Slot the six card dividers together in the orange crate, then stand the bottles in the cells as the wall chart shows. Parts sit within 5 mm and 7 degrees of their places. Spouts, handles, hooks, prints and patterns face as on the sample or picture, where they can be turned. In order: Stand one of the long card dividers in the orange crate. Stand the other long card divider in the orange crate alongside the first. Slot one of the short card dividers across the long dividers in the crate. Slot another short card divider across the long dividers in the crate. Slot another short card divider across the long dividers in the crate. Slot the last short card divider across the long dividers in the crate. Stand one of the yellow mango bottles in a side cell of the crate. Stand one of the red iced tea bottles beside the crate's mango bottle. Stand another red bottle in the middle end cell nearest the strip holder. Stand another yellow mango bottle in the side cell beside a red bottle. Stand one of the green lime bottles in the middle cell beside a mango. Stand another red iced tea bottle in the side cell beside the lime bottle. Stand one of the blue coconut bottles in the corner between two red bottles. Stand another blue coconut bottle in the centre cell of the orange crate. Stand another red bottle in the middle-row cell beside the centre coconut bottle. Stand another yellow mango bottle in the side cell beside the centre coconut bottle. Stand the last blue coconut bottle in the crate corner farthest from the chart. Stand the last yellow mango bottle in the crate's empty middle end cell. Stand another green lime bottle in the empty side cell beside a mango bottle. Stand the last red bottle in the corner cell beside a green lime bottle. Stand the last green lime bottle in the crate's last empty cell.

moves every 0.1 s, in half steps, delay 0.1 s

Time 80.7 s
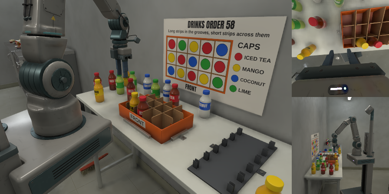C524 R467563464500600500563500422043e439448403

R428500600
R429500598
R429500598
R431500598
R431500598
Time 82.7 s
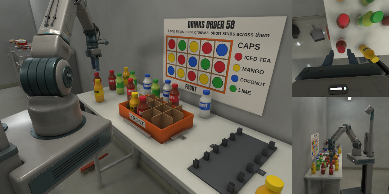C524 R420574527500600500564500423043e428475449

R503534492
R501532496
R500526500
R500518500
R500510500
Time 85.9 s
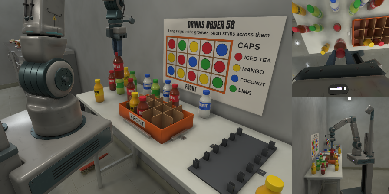C524 R468543474499600501564501423028e437446398

R582500408
R582500408
R582498408
R582498408
R581498410
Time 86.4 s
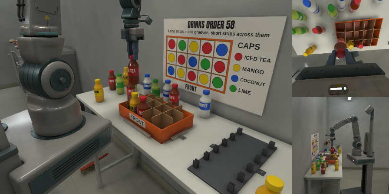C524 R489543451499600501564501423028e438445390

R581500410
R581500410
R581500410
R581504410
R580510412
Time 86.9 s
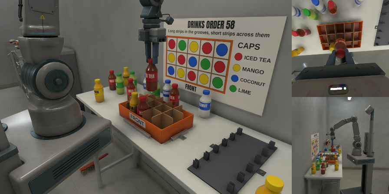C524 R509543428499600500564501423028e442445388

R576530417
R566550428
R543560452
R521556478
R505534493
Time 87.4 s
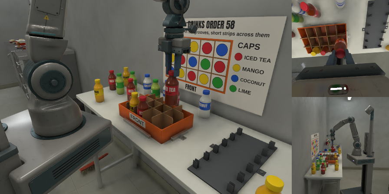C524 R525553411499600500564500423028e453448393

hold
hold
hold
hold
R502518501
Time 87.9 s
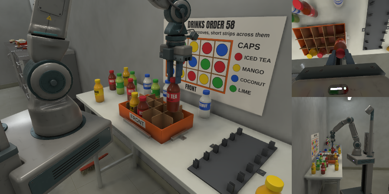C524 R525556411500600500564500423028e453448393

R503538503
R501556503
R501562503
R498564499
R500564500
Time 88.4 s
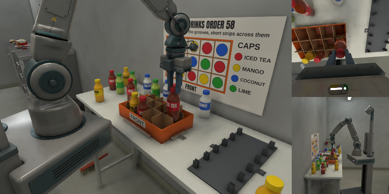C524 R525569411500600500564500423028e461451398

R500556500
R501548498
R500534500
R500524500500500500515
R500512500
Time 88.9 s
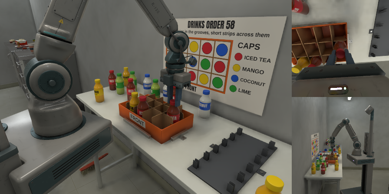C524 R525580411500600500564500423037e467455401

hold
hold
hold
hold
R500478500
R501454496
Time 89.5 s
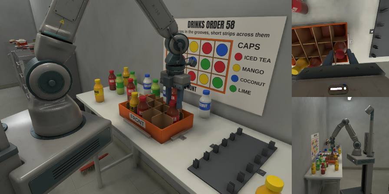C524 R525579411499600500564500423043e467455401

R509434474
R519434447
R533454420
R541478404
R544494395
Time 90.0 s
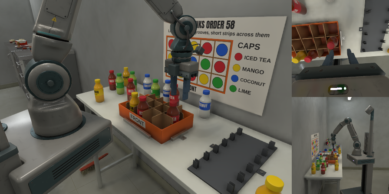C524 R531567397500600500564500423043e463452393

R543498392
R543500392
R544500395
R544502395
R542500394
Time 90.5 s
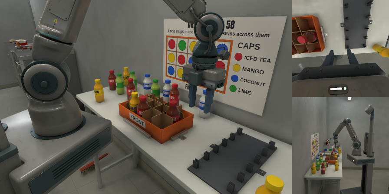C524 R542567371499600500564500423043e473455386

R542500394
R542500394
R545500393
R545500393
R542498394
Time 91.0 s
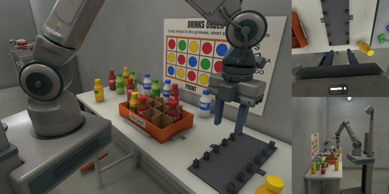C524 R553567344499600500564500423043e485462376

R542500396
R541506398
R538518405
R528530434
R515536465
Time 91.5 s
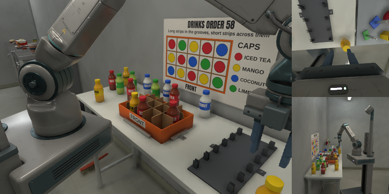C524 R562569322499600500564501423043e494471365

R506526489
R501510496
hold
hold
hold
hold
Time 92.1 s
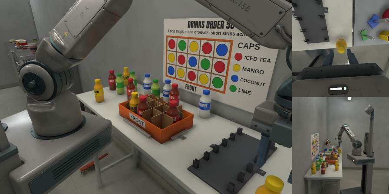C524 R563573319500600500564500423043e497475362

R501512496
R503526492
R503534492
R501532498
R499526502
R499518502
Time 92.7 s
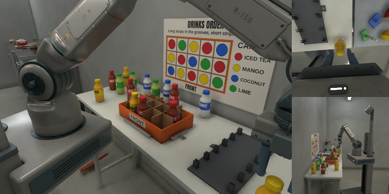C524 R564580318500600500564500423043e500478361

R500510500
hold
hold
R500500500500502500481
hold
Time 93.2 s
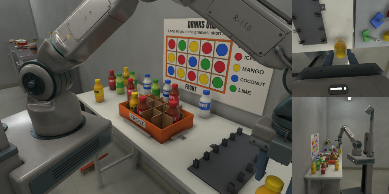C524 R564581318500600500564500423043e500479361

hold
hold
R500496500
R499476502
R495454507
R481434529
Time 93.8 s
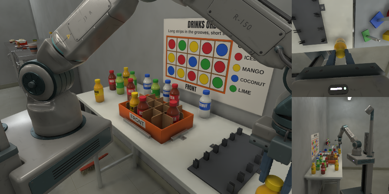C524 R564579318500600500563500422028e499477361

R466430554
R453442577
R445462589
R440476595500500500500
R440478597
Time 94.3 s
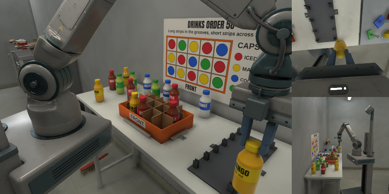C524 R554566334500600500563500422028e484462372

R440480597
R440480597
R440480597
R440480597
R440480595
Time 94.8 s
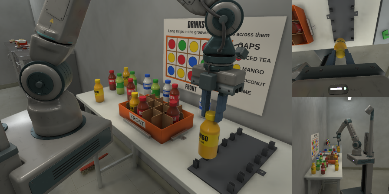C524 R539561358501600499563499422028e466452381

R440480595
R440480595
R440480597
R442480598
R440480595
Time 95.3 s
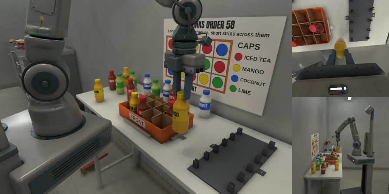C524 R523556382501600499563499422028e449446383

R440480595
R440482595
R442488596
R447496589
R461514562
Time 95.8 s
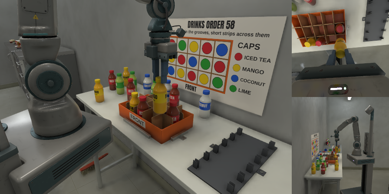C524 R509552406500600499563499422028e438444382

R478528537
R493524514
hold
R500500500
hold
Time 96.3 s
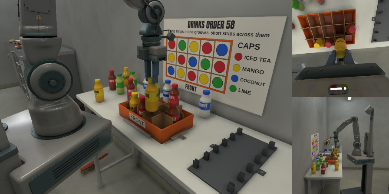C524 R504556413500600500563500422028e440444384

hold
hold
R500516500
R500536500
R500556500
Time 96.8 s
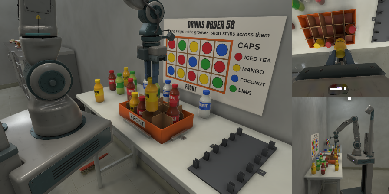C524 R504558413500600500563500422028e442445385

R500562500
R500566500
R500564500
R500556500
R500546500
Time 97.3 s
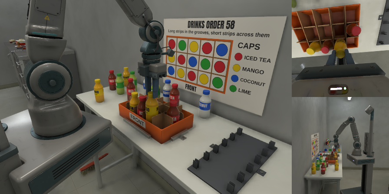C524 R504574413500600500563500422028e452448393

R500536500
R500526500500500500515
hold
hold
hold
